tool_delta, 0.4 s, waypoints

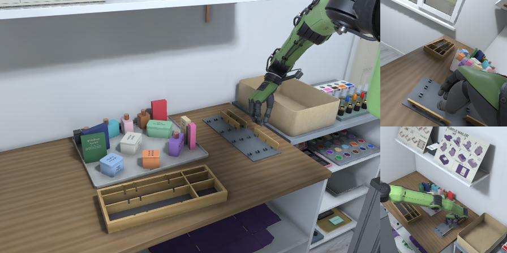R 271 571 1098, 9 98 -17, -87 -1 -50, 10, tips 15 34 125, 23 60 126, 6 60 126, -10 40 66. Base. Camera 662, 1 48 88, 100 -2 0

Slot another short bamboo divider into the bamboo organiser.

R500487499501498503501t500500500i500500500m500500500r500500500 B500500500
